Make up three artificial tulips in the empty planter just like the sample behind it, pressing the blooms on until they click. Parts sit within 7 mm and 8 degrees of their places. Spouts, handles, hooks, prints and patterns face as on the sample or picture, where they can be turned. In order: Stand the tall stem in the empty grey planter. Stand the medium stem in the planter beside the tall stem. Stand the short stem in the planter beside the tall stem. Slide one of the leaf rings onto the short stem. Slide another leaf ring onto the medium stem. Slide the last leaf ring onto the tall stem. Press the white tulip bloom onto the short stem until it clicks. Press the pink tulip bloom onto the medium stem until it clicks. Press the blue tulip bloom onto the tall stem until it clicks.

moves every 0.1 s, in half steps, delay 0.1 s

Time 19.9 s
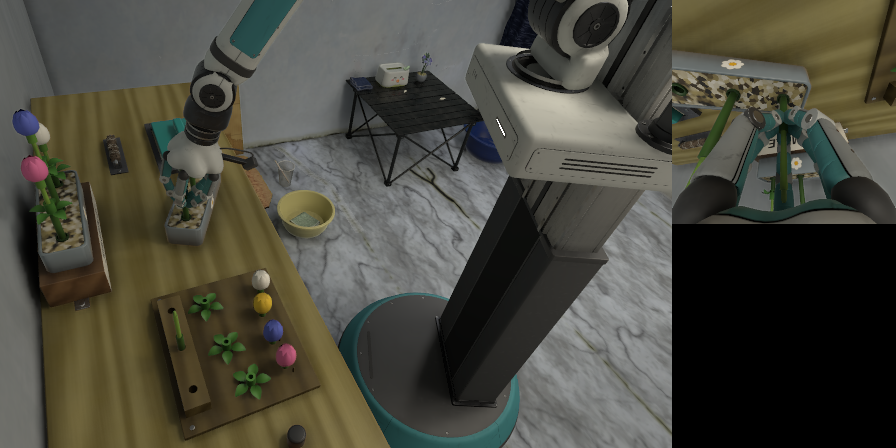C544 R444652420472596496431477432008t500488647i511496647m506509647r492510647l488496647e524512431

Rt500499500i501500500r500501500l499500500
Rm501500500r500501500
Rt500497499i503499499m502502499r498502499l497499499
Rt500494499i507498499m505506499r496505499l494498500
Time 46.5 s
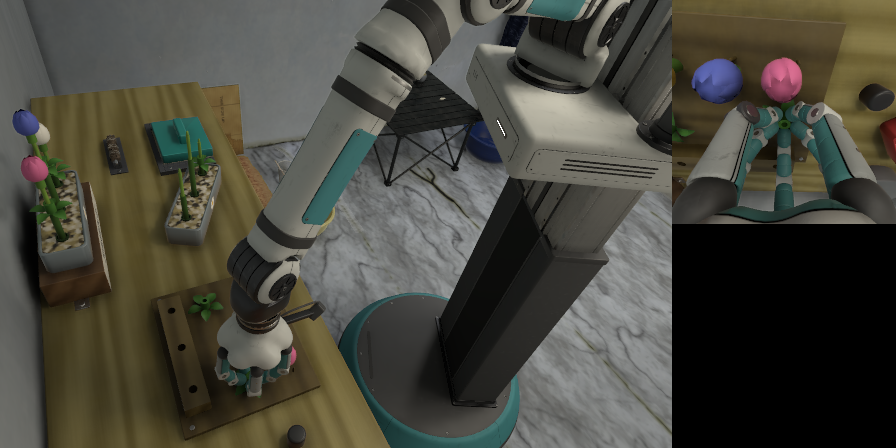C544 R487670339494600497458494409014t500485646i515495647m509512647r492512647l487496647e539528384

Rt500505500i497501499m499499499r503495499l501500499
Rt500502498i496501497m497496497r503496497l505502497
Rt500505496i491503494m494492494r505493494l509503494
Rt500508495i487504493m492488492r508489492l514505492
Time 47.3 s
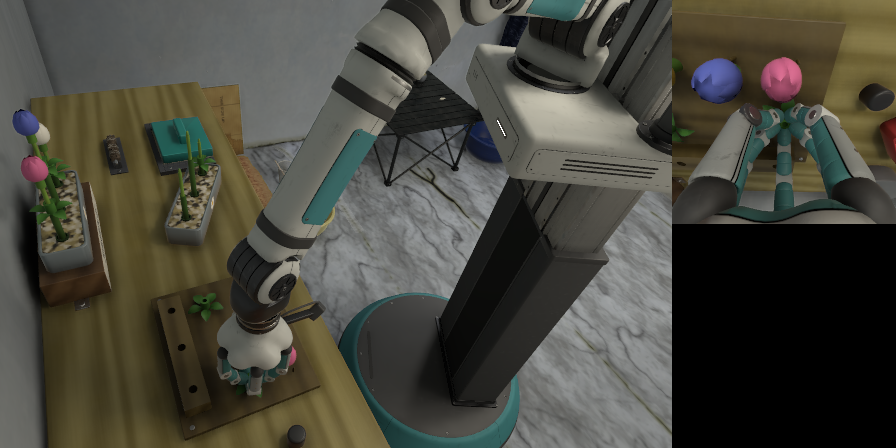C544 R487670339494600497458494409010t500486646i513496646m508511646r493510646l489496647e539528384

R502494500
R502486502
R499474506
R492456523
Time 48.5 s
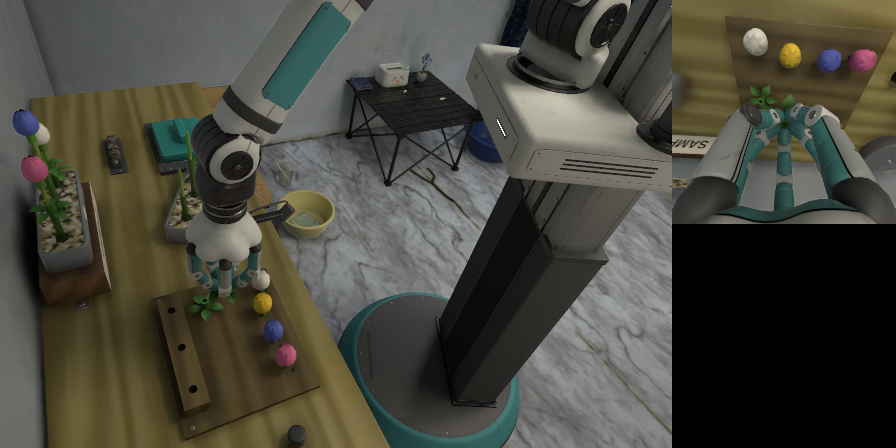C544 R470643370495600498461496408010t500486646i513496646m508511646r493510646l489496647e536507405

R455454591500496500500
R453456591m494489494r506490494
R455458591502496498500
R455460591
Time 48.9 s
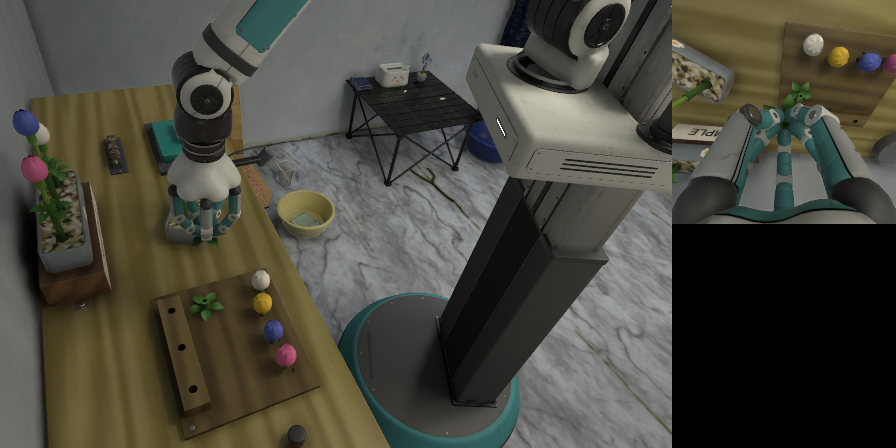C544 R461635387495600497463496407010t500486646i513496646m508511647r493510647l489496647e534503414

R453462591500498500500
R453464591
R455468589
R461476578502502500500
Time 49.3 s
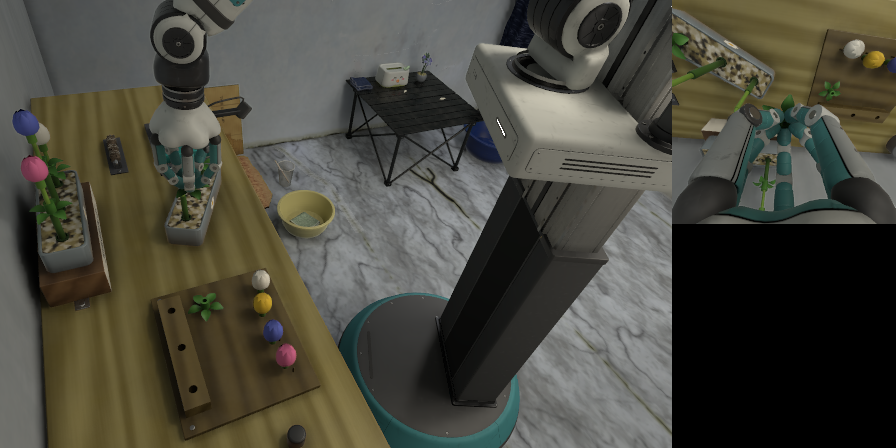C544 R449627410496600497464496407010t500486646i513496646m508510647r493510647l489496647e531501427

R470484564
R482492541500502500500
R490498523
R496500509
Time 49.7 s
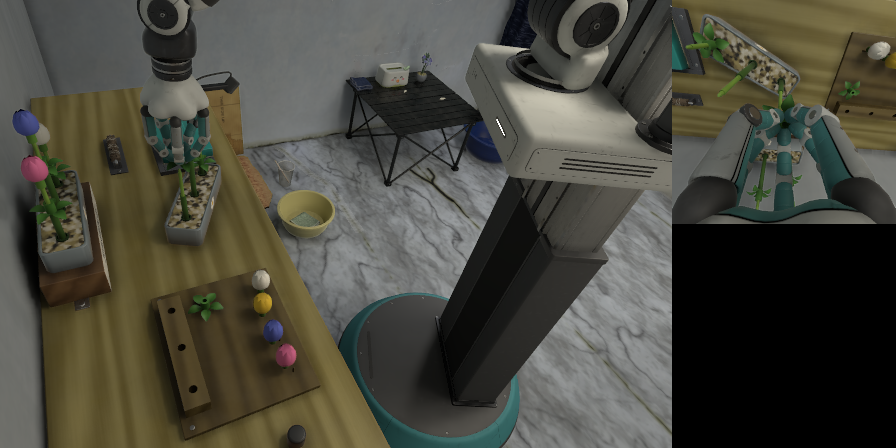C544 R444625419496600497463496407010t500486646i513496646m508510647r493510647l489496647e529503431

hold
R504498503
hold
hold
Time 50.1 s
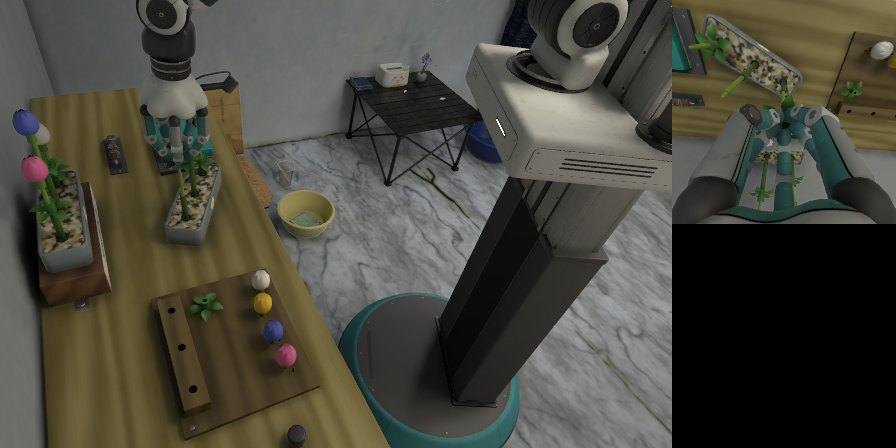C544 R444625420496600498463496407010t500486646i513496646m508510647r493510647l489496647e529503431

hold
R500506500502498500500
R500512500
R500516500
R502514500
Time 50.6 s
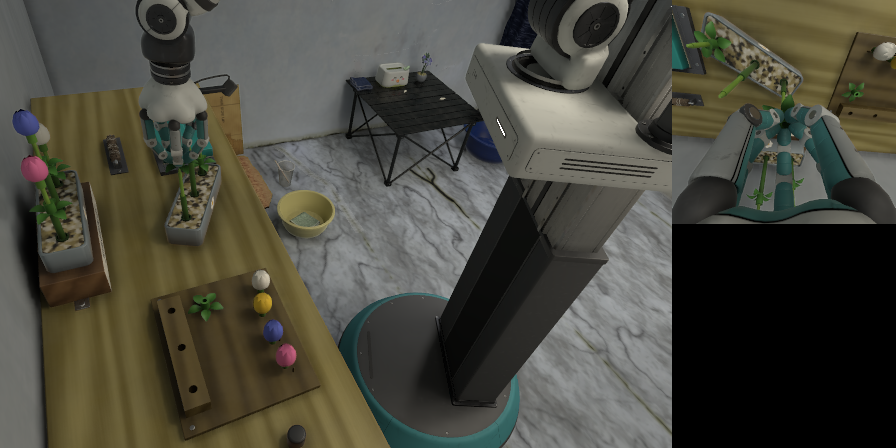C544 R444627419496600499464497407010t500486646i513496646m508510647r493510647l489496647e529504431

R504514503
R504514503
R502514502
R502514502
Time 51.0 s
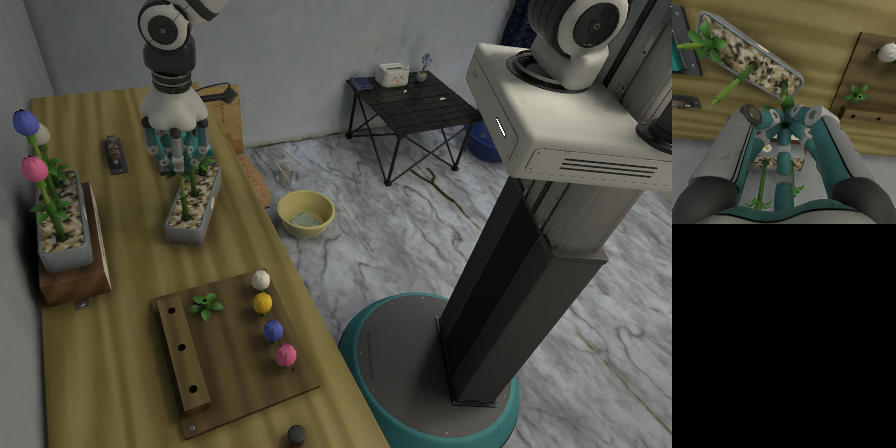C544 R444631419496600499464497407010t500486646i513496646m508510647r493510647l489496647e527507431

R502508502
hold
Rt500508495m494488493r505490493l511506493
hold
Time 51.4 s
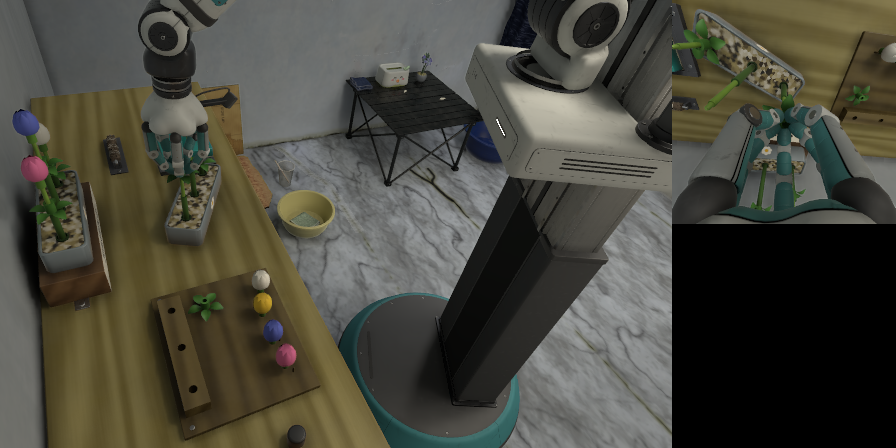C544 R444632419496600499464497407010t500486646i513496646m508510647r493510647l489496647e527508431

R502502500t500506497i490503495m496491495r504492495l509504495
R502520502t500502499i497501498m498497498r502497498l503501498
R504540503t500499500i501500500m500501500r500500501l500499500
R504548503r500501500l499500500
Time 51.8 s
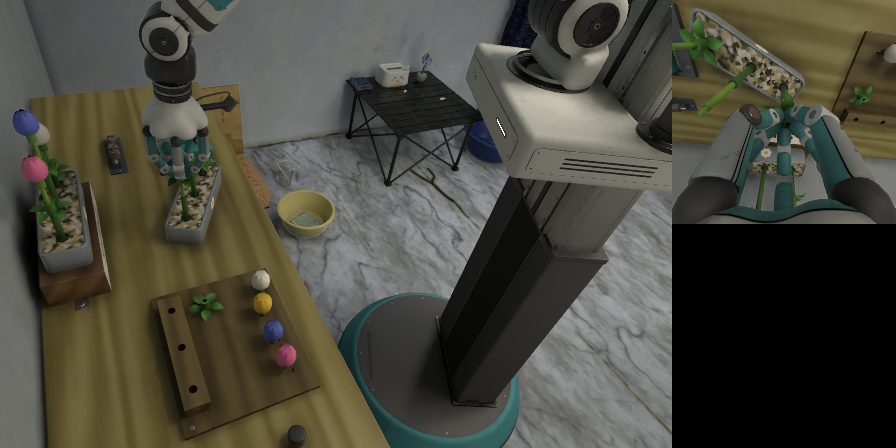C544 R444636419496600499464497407011t500486646i514495647m508511647r493510647l488496647e526509431

R502544502t500499500i501500500m500501500r500501500l499500500
R502530502t500499500m501500500r499501500
R502516502t500497500i503499500m502502500r498502500l497499500
Rt500494500i506498499m505506499r495506499l492498499
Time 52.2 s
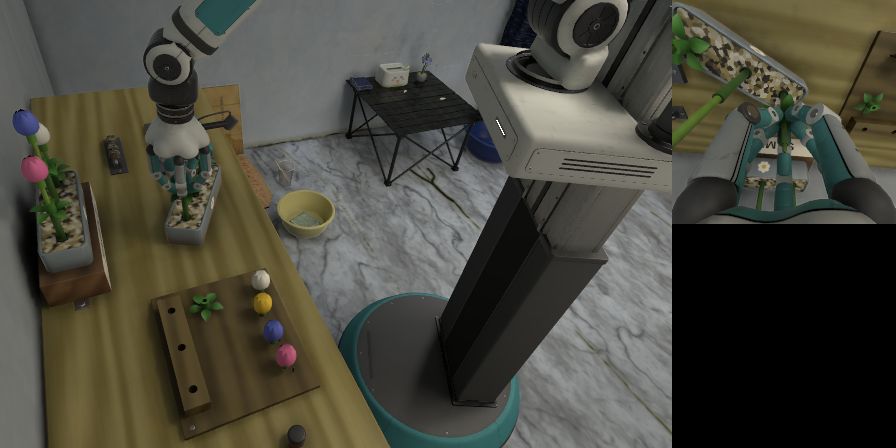C544 R443645419496600499464497407015t500484646i516495647m509512647r492512647l487495647e523515430

R504500501t500491500i509497499m506508499r493509499l489497499
Rt500492500i507498500m505507500r494508500l490497500
R502498502m503505500
hold
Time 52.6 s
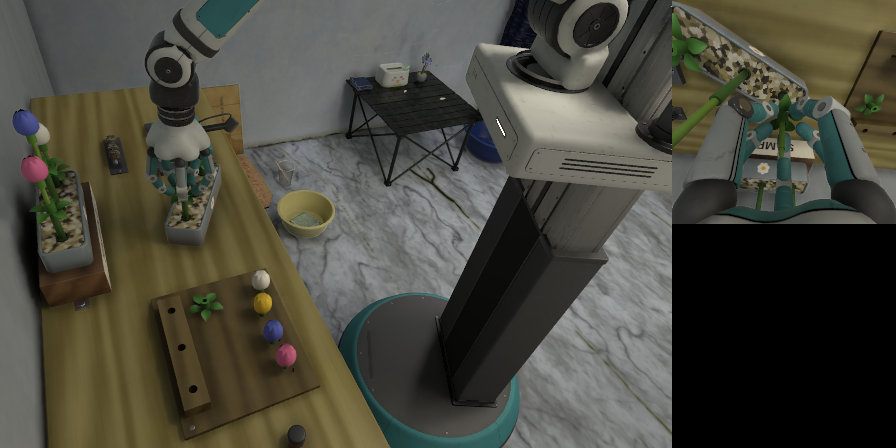C544 R444645419496600499464497407034t500474646i524492646m515520647r486520647l476492646e523515430

hold
R502482502
R502464500
R504438501500498502500
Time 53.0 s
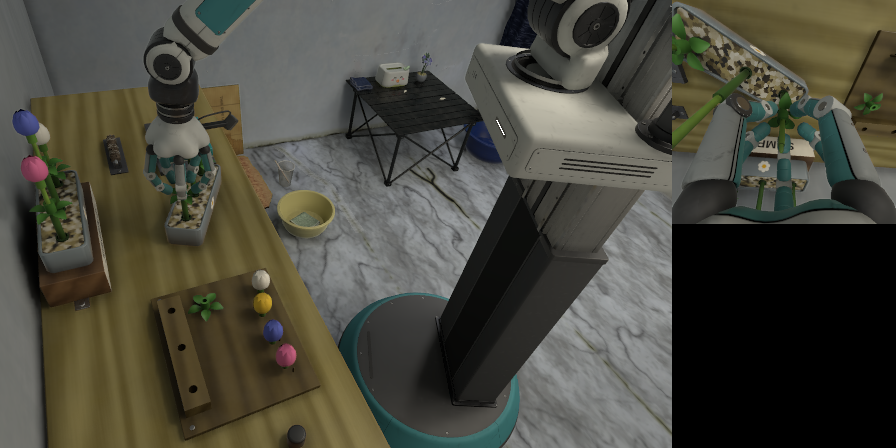C544 R443641419496600498464497407036t500474646i524492646m515521646r485521647l475492647e524513430

R507424495500496500500
R513430474498492500500
R523456451498488500500
R531492431500484500500
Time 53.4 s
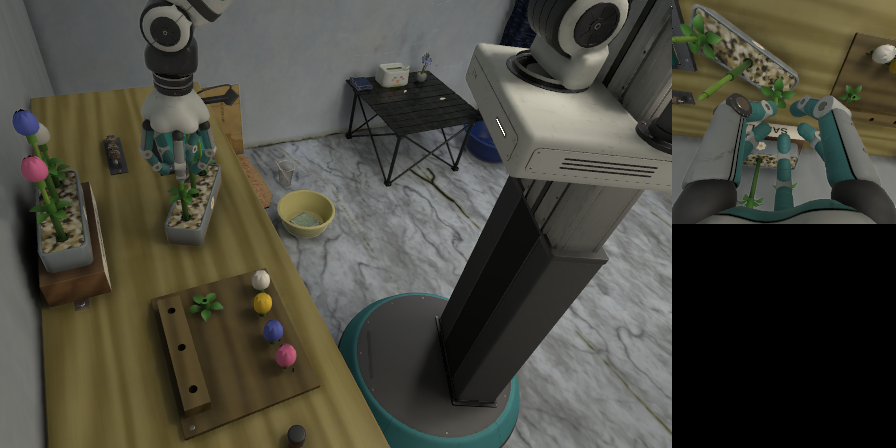C544 R446628413495600497469496405036t500474646i524492646m515521646r485521647l475492647e530504428

R535522419500480500500
R536542417498480502500
R535552419498480502500
R533558423498480500500
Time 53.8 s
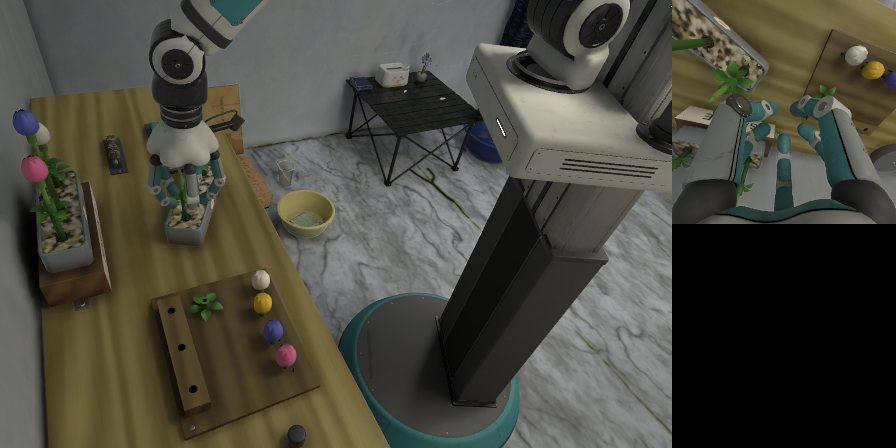C544 R452635397495600497482496402036t500474646i524492646m515521646r485521647l475492647e530505421

R532560427498480500500
R531562432498482502500
R528562438498484502500
R524554449498486502500
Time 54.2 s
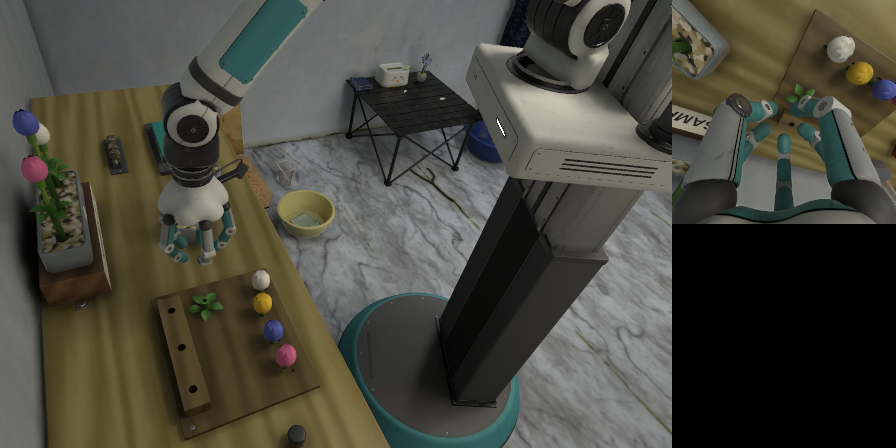C544 R459650379496600495498495400036t500474646i524492646m515521646r485521647l475492647e529515410

R517544464498490502500
R510528481
R506516491498498500500
hold
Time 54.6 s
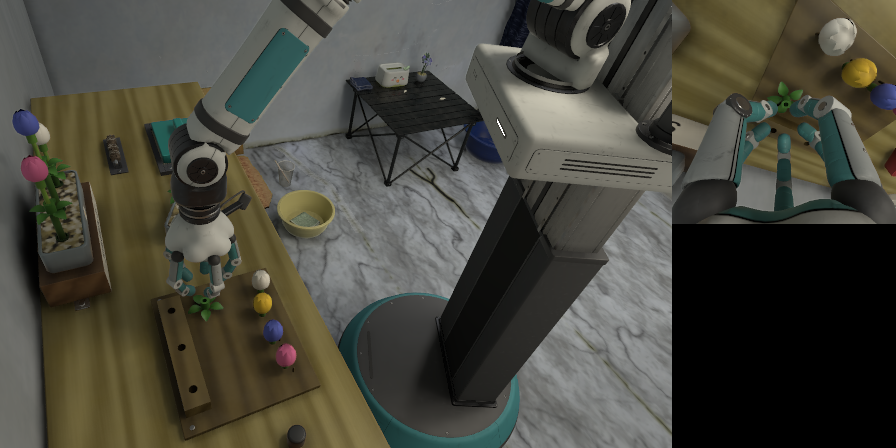C544 R462658374496600494502494400036t500474646i524492646m515521646r485521647l475492647e528520406

hold
hold
hold
R504510503t500503500i497501500m498497500r502497500l504501500
R504524503t500504500i496501500m497496500r503496500l505502500
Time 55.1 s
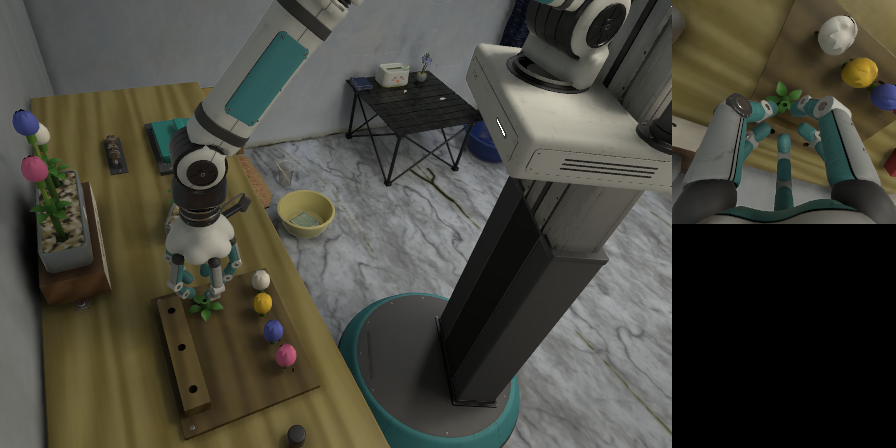C544 R462658373496600494503494400036t500474646i524492646m515521646r485521647l475492647e527521406

R504540503t500504500i495501500r503496500l505502500
R502548502502500500500t500504500i495501500m497496500r503495500l505502500
R502538502t500504500i495502500m497496500r503495500l505502500
R504522503t500504500i495502500m497496500r503495500l505502500
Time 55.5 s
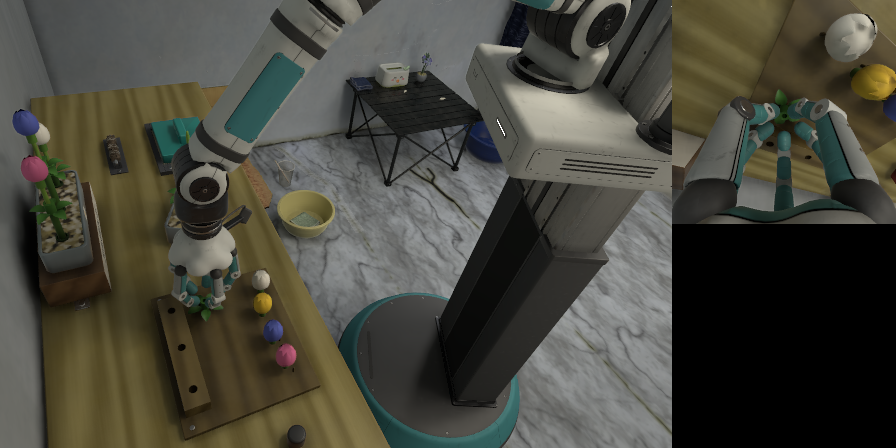C544 R462666374496600494503495400027t500478646i520493647m513517647r488517647l480494647e526527405

R502508502t500504500i495502500m497496500r504495499l506502499
Rt500504500i495502500m497496500r504495499l506502499
Rt500505500i495502500m497496500r504495500l505501500
Rt500505500i499500500m497495500r501500500l505501500
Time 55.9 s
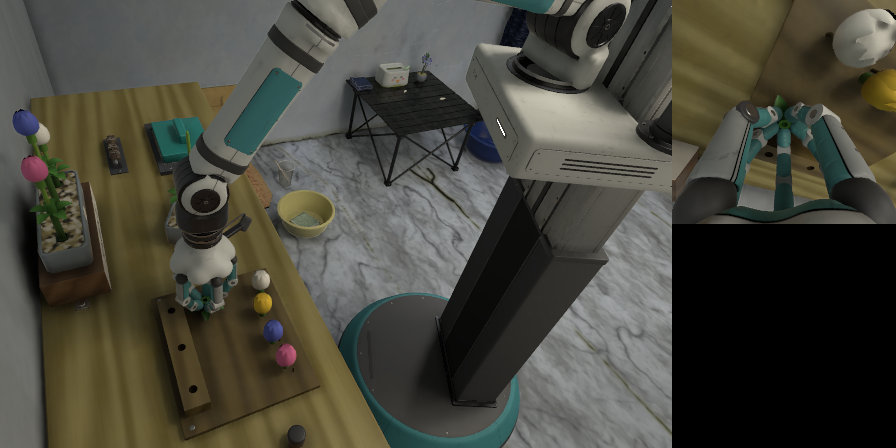C544 R462670374496600495503495400014t500484646i514495647m509512647r492511647l487496647e525529405

Rt500505500m500499499r500500499l500500499
R504498503t500501500i495502498m498497498r503496498l504501498
R504490503t500504497i490504495m494493495r506491495l508503495
R501476504498502500500t500506495i486505492m491489492r509488492l513504493
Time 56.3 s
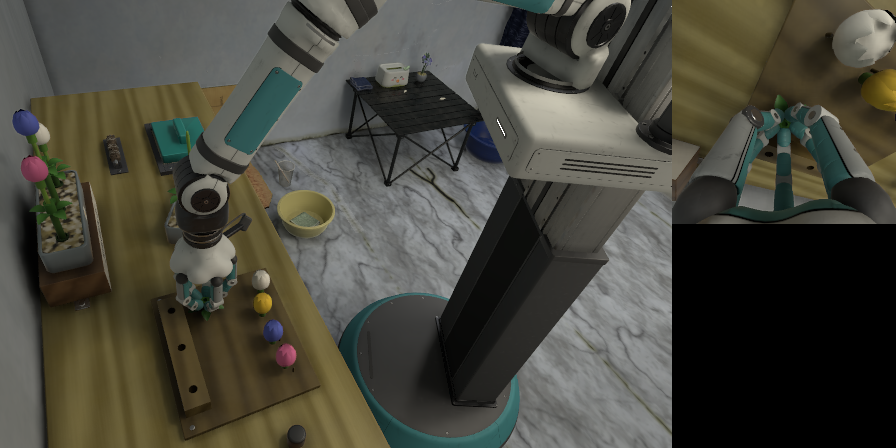C544 R462669374496600495503495400012t500487647i514495648m509512647r492511647l487496647e525529405

R497456514498506500500t500508495i485505491m491488492r510488492l514505492
R493440525500510500500
R490430543502518498500m492490493
R487424559500524498500
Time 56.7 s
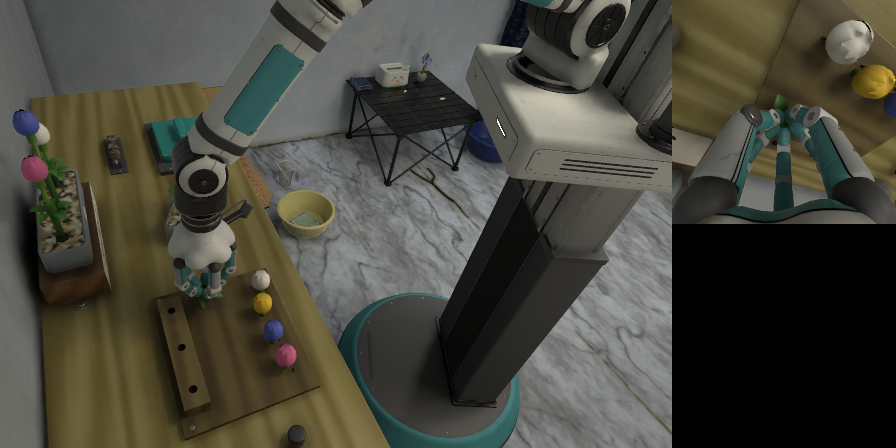C544 R461660377496600495497494400009t500487646i513496647m508510647r492509647l488496647e527519409

R483422568500528500500
R483426570500530498500
R481430572500530498500
R480434576502530498500
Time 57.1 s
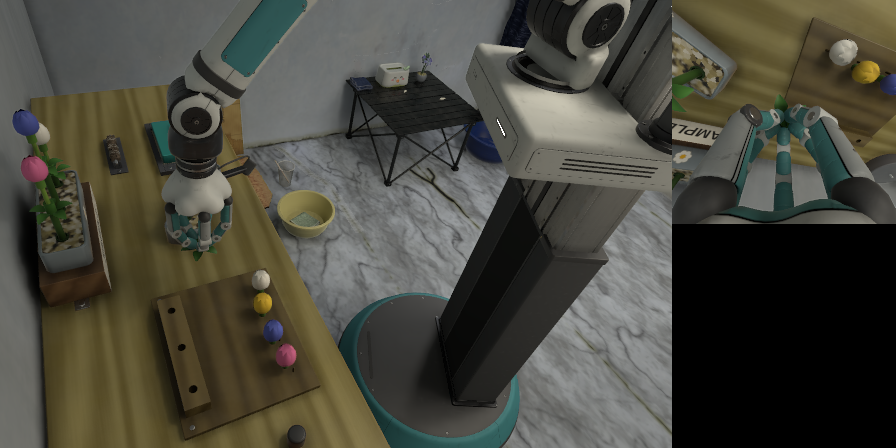C544 R457645390495600495478494403009t500487646i513496647m508510647r492509647l488496647e529510416

R480434578502532498500
R482436578500534498500
R481438580500532498500
R479442582502532498500
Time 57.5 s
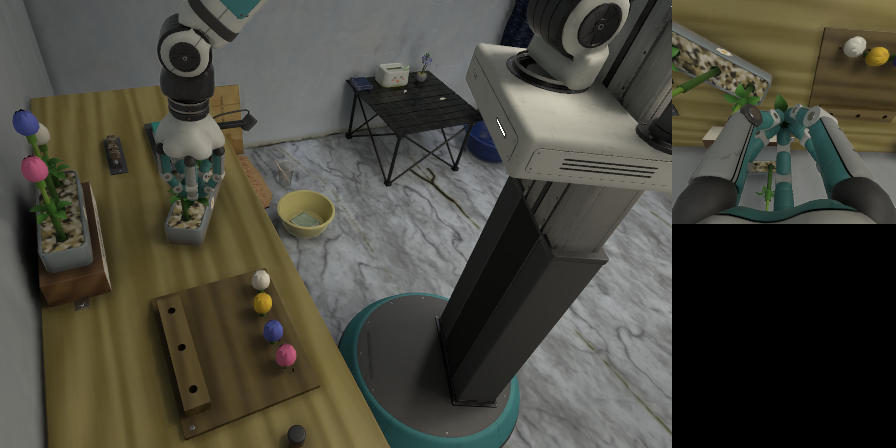C544 R453631407496600497455495411009t500487646i513496647m508510647r492509647l488496647e531502425

R476444583502532500500
R478448583500530500500
R479456582500528500500
R482468576502526498500
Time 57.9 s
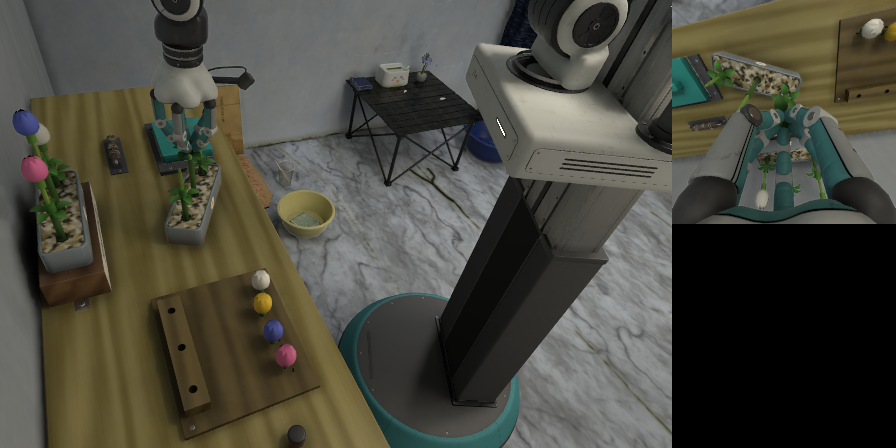C544 R448619425496600498435496424009t500487646i513496647m508510647r492509647l488496647e533497434

R485486558502518498500
R490502541500512500500
R496508522
R501506508
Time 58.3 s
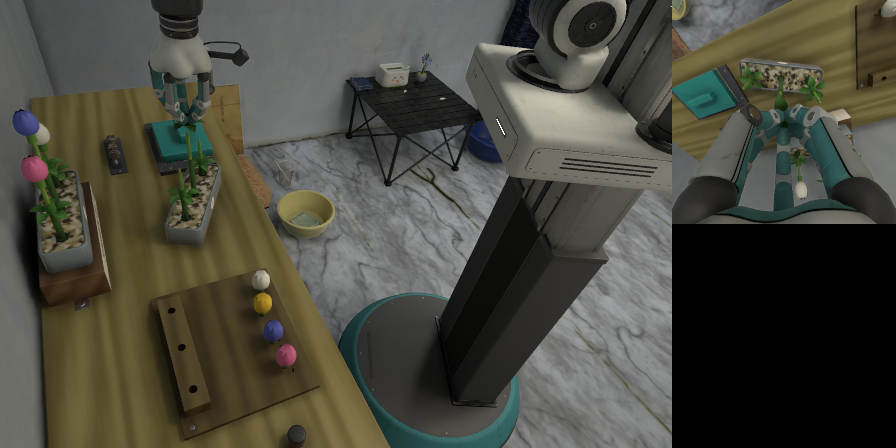C544 R444616438496600499424497435009t500487646i513496647m508510647r492509647l488496647e532498439

R504504501
hold
R502498500500502500500
hold
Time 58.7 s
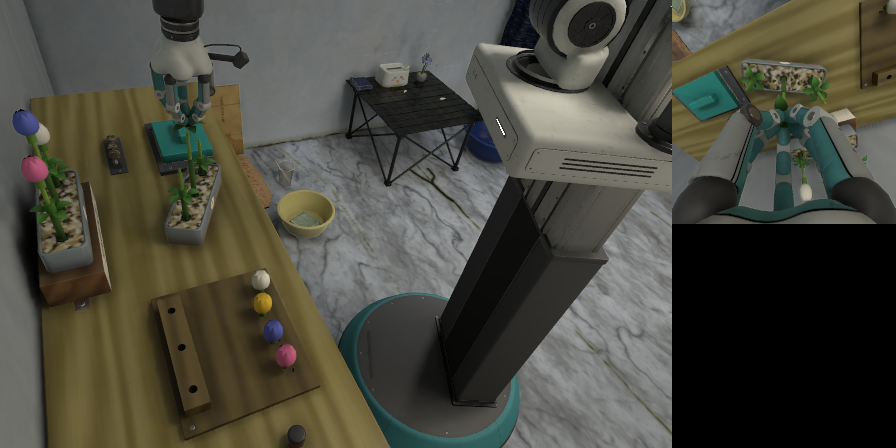C544 R444617438496600500424497435009t500487646i513496647m508510647r492509647l488496647e532499440

hold
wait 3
R504500503
hold
hold
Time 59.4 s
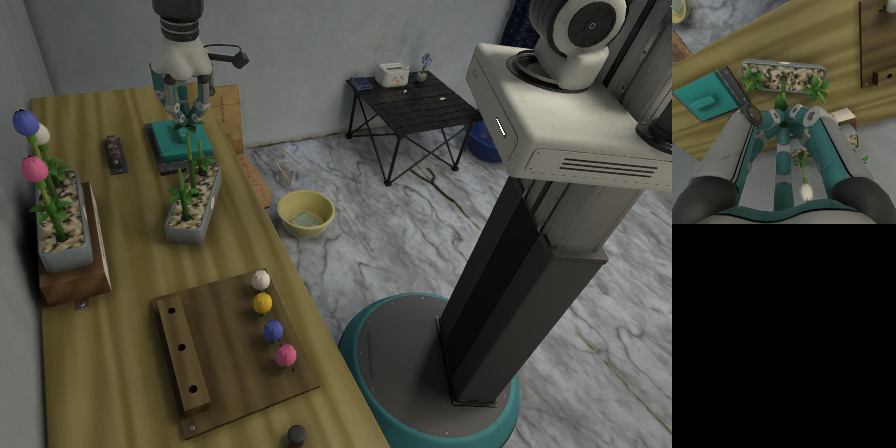C544 R444617438496600500424497436009t500487646i513496647m508510647r492509647l488496647e532499440

hold
R502500500500494500500
R500502500502490500500
R500506502502492500500r511490492l513504493
R500508502500494500500
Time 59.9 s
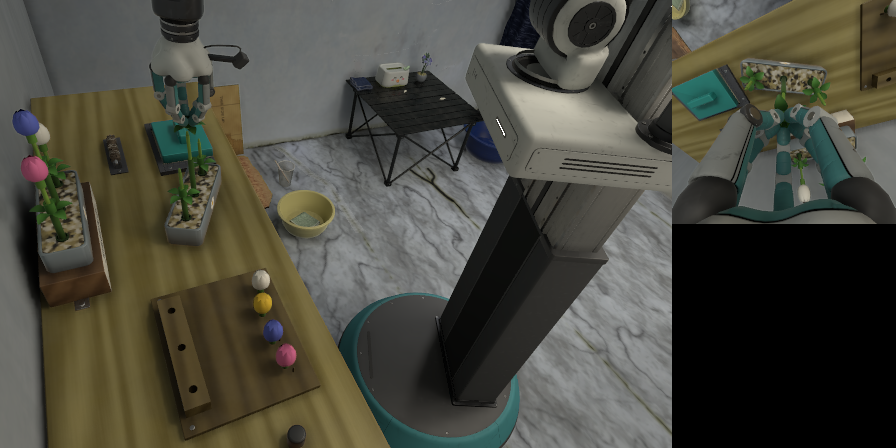C544 R444618438496600500427497432009t500487646i513496647m508510647r493509647l488496647e531499439

R502510502500496500500
R504512503
R504512503
R502512502
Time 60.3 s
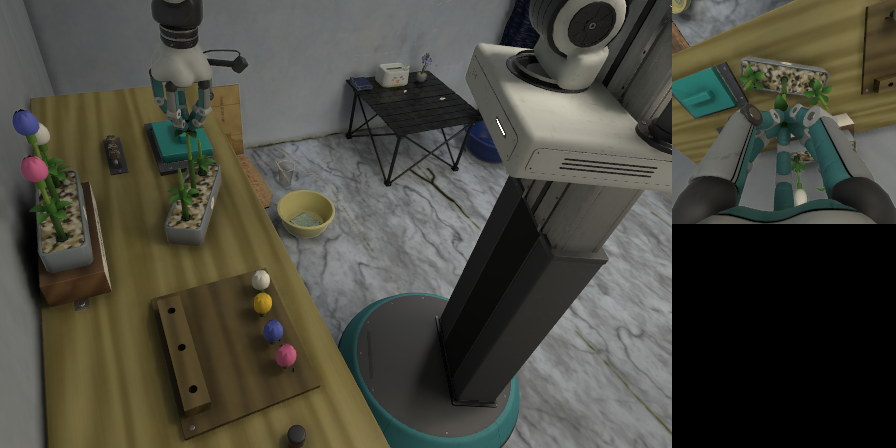C544 R444621438496600500428498430009t500487646i513496647m508510647r493510647l488496647e530501439

R502514500
R502516500
hold
hold
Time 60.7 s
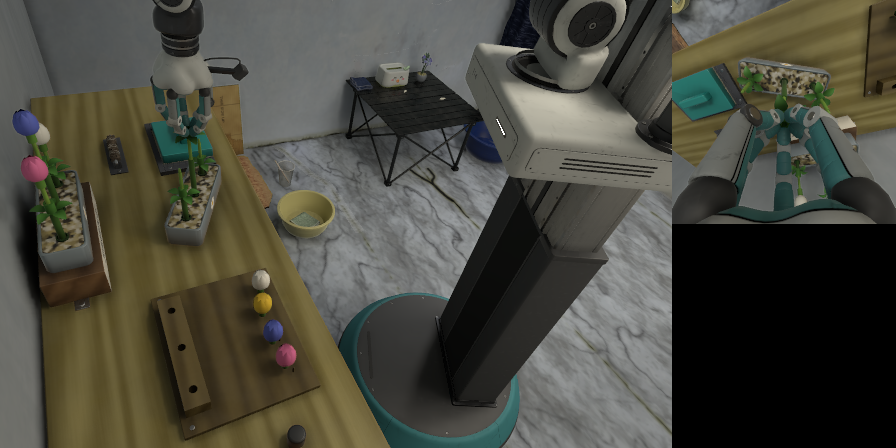C544 R444624438497600500428498431009t500487646i513496647m508510647r493510647l488496647e529503439

hold
R504498503
R502502502t500506497i489503494m493493495r508492494l510503494
R502520502t500502499i496501498m498498498r503497498l504501498
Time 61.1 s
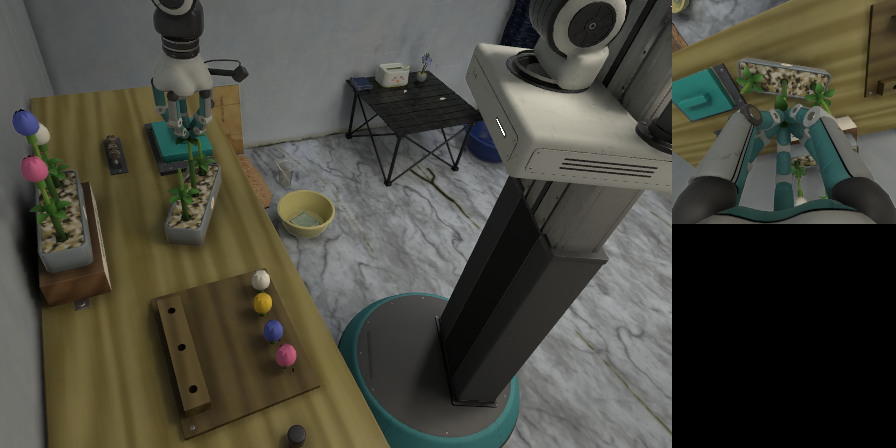C544 R444625438496600500428498431010t500487646i513495647m508510647r493510647l488496647e529503439

R502540502t500499500i501500500m500501500r500501500l499500500
R502548502
R502544502t500499500m500500499r500501500l499500500
R504530501t500499500i501500500m500500499r500501500
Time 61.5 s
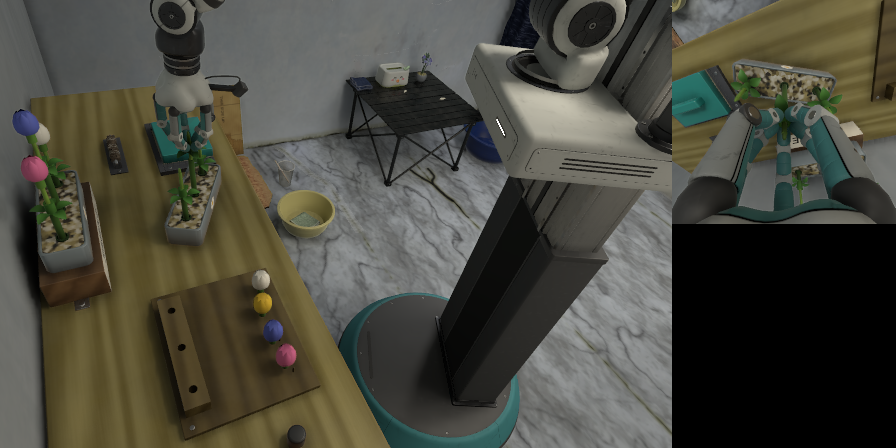C544 R443633438497600500428498431013t500485646i515495648m509512647r492511648l487496647e527507439

R504516501t500497499i503499499m502502499r498502499l497499499
R504506501t500494500i507498499m504506500r495507499l493497499
Rt500490500i509497499m506508500r494509499l490497499
R502498502t500488501i510497500m506509501r493510500l489496501
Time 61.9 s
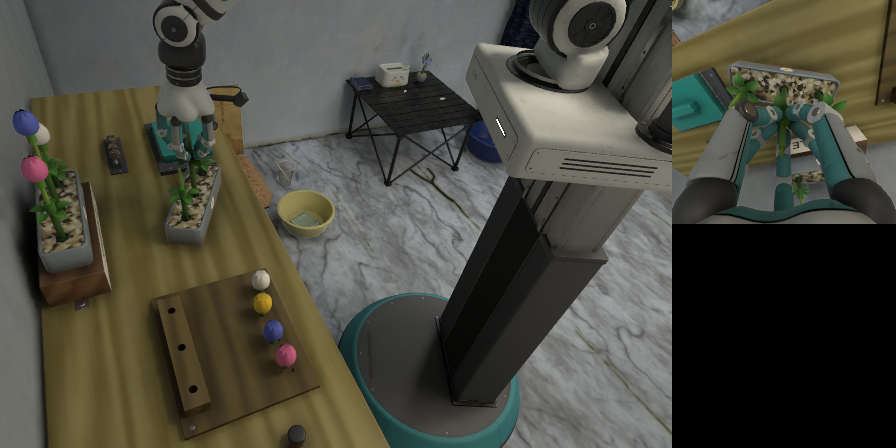C544 R444637438496600500428498431025t500479646i520493647m512516646r488516647l481494646e525509439

Rt500488500i510497500m506509500r493510500l489497500
Rt500490500i510497500m506509500r494509500l489497500
Rt500494500i507498500
hold
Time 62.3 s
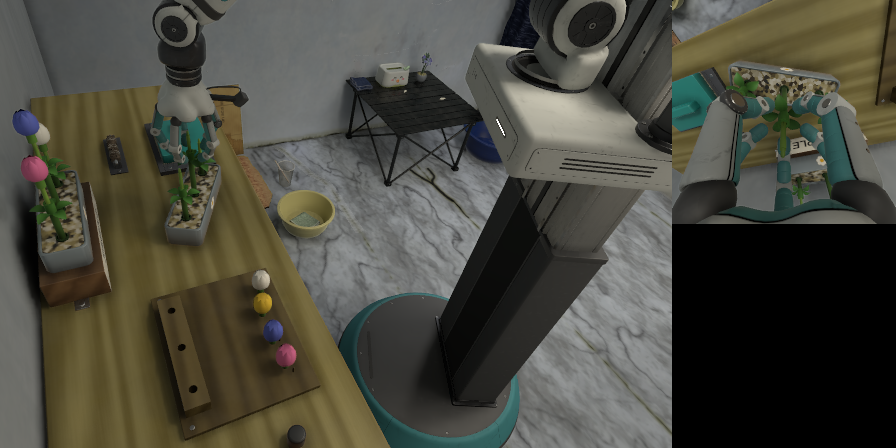C544 R444637438496600500428498431048t500467646i530490647m518525646r482525646l470491646e525509439

R502496500l498499500
R502482502
R504464503
R506438499500502502500
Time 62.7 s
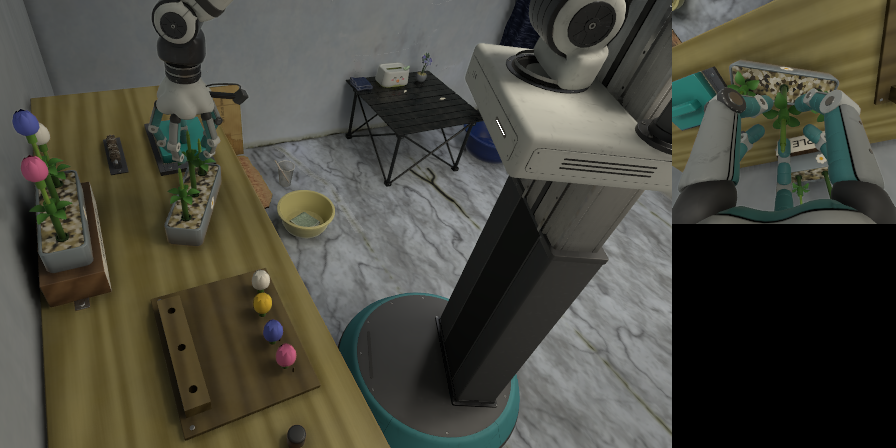C544 R444633438496600500428498431052t500466647i532490647m520528646r480528647l467489646e526507439

R512420492499504504500
R528432469499506508500
R547460446498506510500
R560492430496506511500
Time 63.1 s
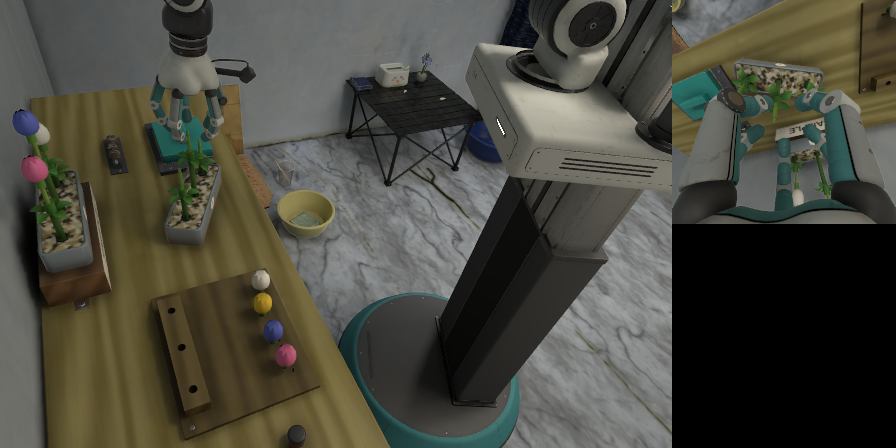C544 R448621433492600500426494433053t500466647i533490647m520528646r480528647l467489646e533498438

R565516423495508515500
R567534423493510515500
R567540425491510515500
R564546428489510516500
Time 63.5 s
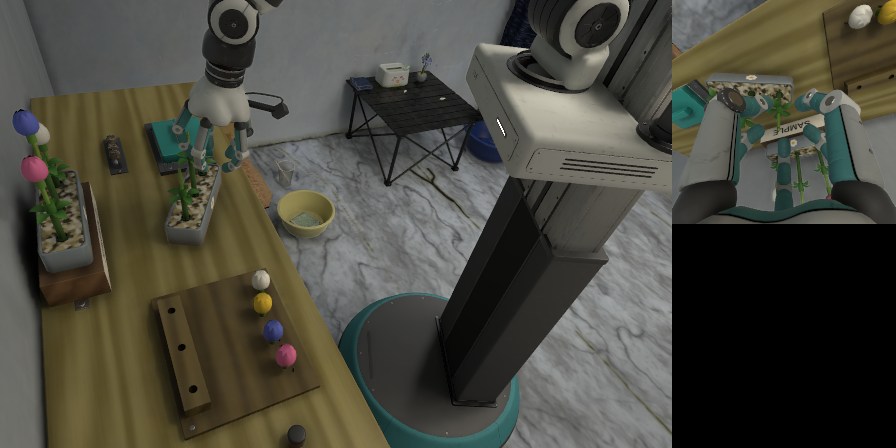C544 R461625416481598497423483438053t500466647i533490647m520528646r480528647l467489646e541489431

R564550430489510516500
R562552430487510514500
R559556432485508514500
R557558435486506512500
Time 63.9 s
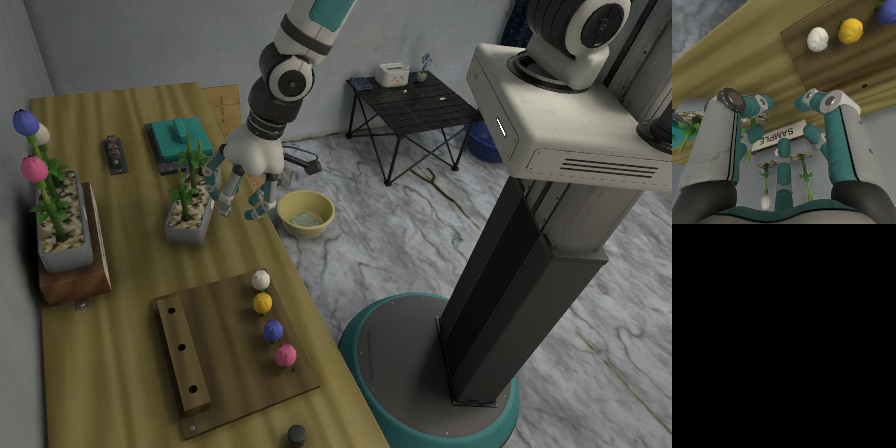C544 R475638398468594489422467447053t500466647i533490647m520528646r480528647l467489646e543490420

R554556439488502510500
R547550446488500508500
R536542460491500504500
R520528477493500503500
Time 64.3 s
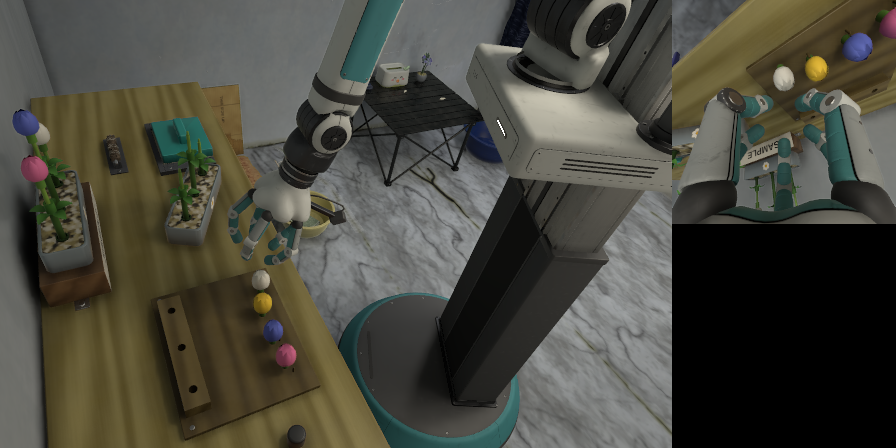C544 R484649387462591483423459451053t500466647i533490647m520528646r480528647l467489646e541495413

R512516492
R506506499
hold
hold
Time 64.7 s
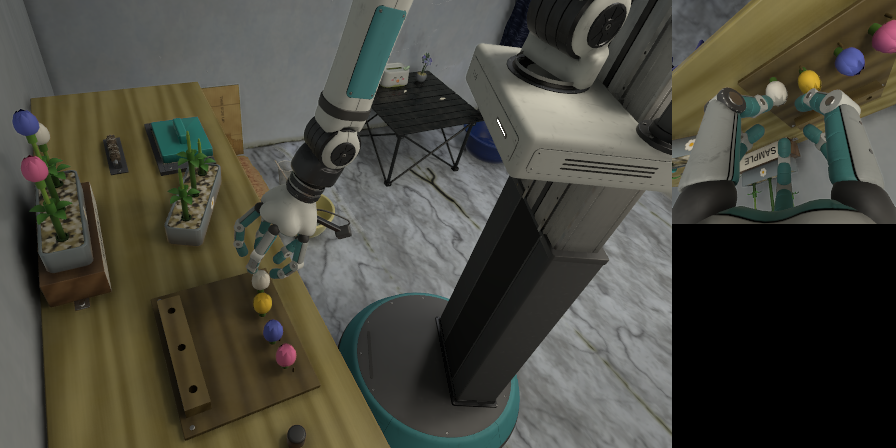C544 R486652385462591482423458452053t500466647i533490647m520528646r480528647l467489646e539498410

hold
R504510503500502500500t500504500i496501500m498497500r502497500l503501500
R503526505498504500500t500505500i495501500m497496500r503496500l504501500
R506542503498506500500t500505500
R504548503496506499500t500505500i495502500m497496500r503496500l504501500
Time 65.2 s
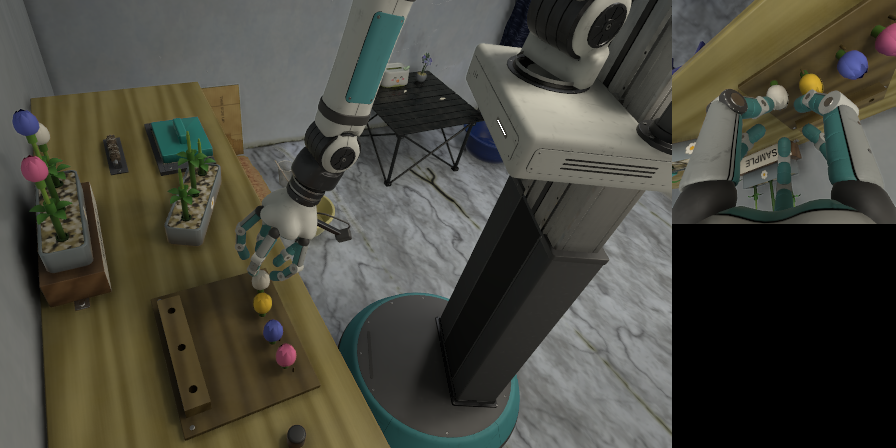C544 R486656385462591482422458454046t500469647i529490647m518525647r482525647l470490646e536503409

R506540503498504498500t500505500i495502500m497496500r503496500l504502500
R503524505t500505500i495502500m497496500r503496500l504502500
R504510503t500505500i495502500m497496500r503496500l504502500
Rt500505500i495502500m497496500r503496500l504501500
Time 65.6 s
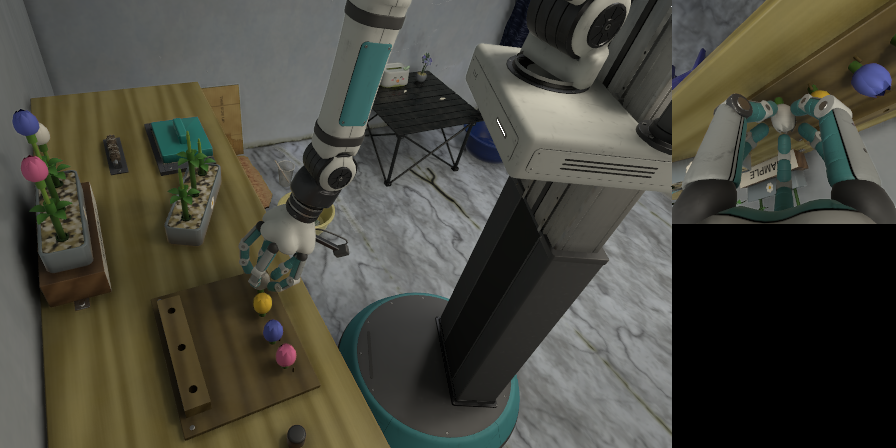C544 R487664385462591482421458456035t500475647i524492647m515521647r485521647l474492646e533508407

Rt500505500i495502500m497496500r503496500l505501500
Rt500505500i494502500m497496500r503495500l505501500
R502496502t500500499i499500499m500500499r500499499l505501500
R502488502t500499499m500500499l505502500
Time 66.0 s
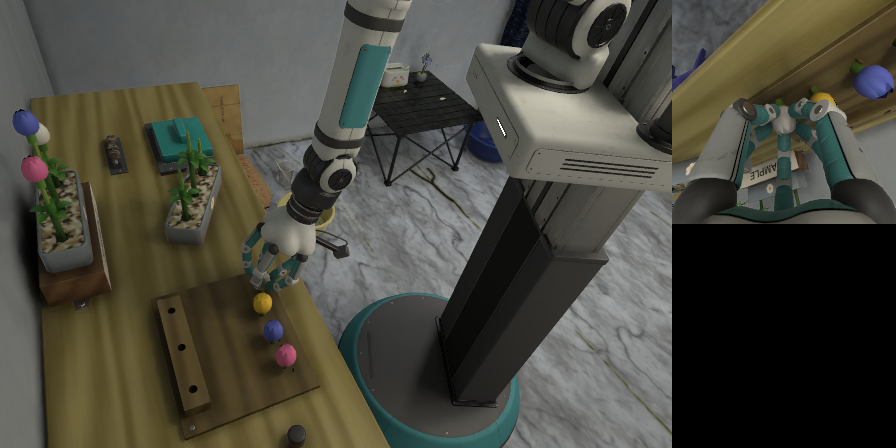C544 R487664385462591482421458456028t500480647i520494648m513518647r487518648l479493647e533508407

R501476504t500505498i493502497m497495497r504494497l504502498
R499462518500504500500t500511496i485505493m491488494r509487493l511504493
R495452536500508500500t500514494i480506490m489484491r512484491l515505490
R489444561500514500500l515505491
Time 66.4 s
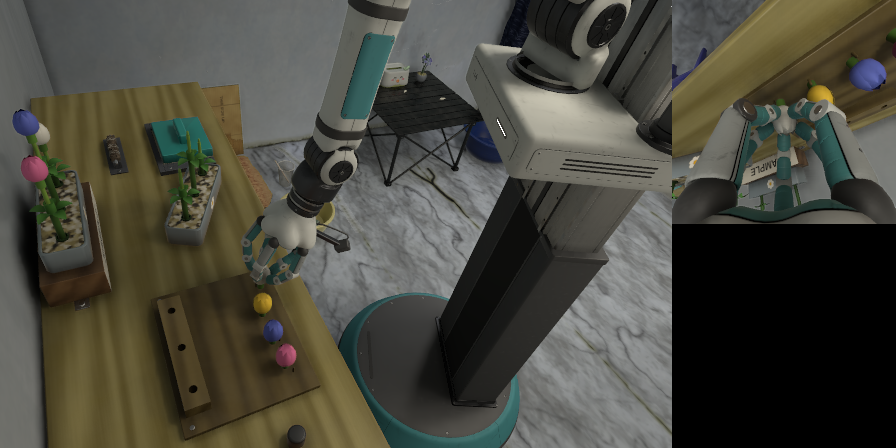C544 R486658388462591483420458458025t500481646i519494647m512517646r487517647l481494646e536502411

R483440582500518500500i483506491
R477442591500522500500
R473446593500522500500t500513493i482507489m488484490r512485490l516505491
R465448591500522500500t500514492i480507487m487483488r513484488l518506489
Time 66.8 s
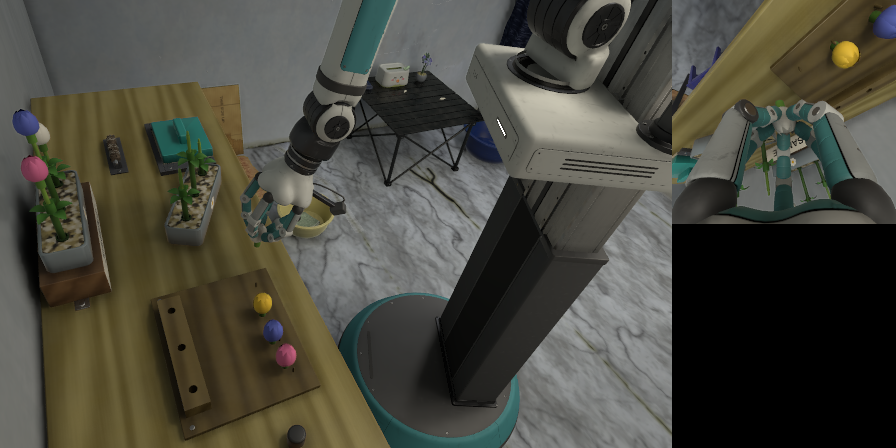C544 R482646405460591488414458469023t500482646i517494647m512517646r488515646l481494646e540492424

R461450590500522498500t500515492i479507487m486482488r513483488l519507489
R455454587500522498500t500516491i478508486m486481486r514482487l520507488
R451456587500520500500
R453462577500516500500i479507487
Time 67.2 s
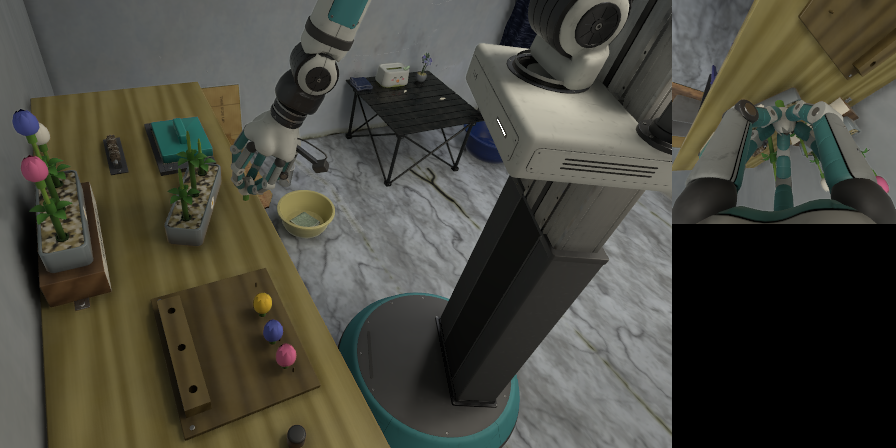C544 R473636424459591495410459484022t500482646i516494646m512516646r488515646l481494646e543487434

R457470565500514500500
R456472561500512500500
R446472569500514500500
R437472578500514500500
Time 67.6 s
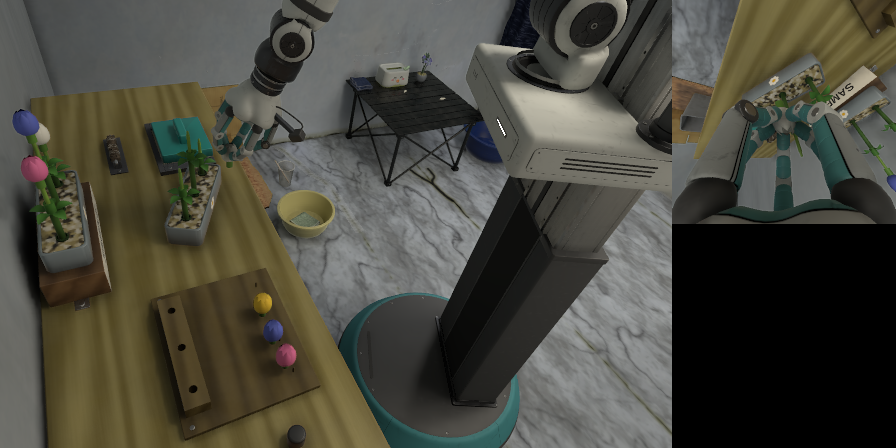C544 R464630436459591499409459492022t500482646i516494646m512516646r488515646l482494646e543486439

R433478577500514500500
R434484569500512500500
R449496554500510500500
R467508537500506500500l519506489
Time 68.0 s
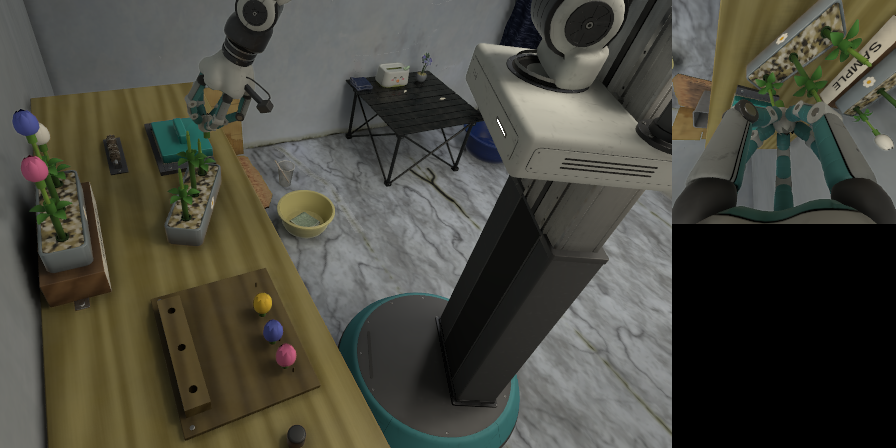C544 R448625454460592503408460503022t500482646i516494646m512516646r488515646l482494646e539491447

R484512519
R495508507
R502504502
hold
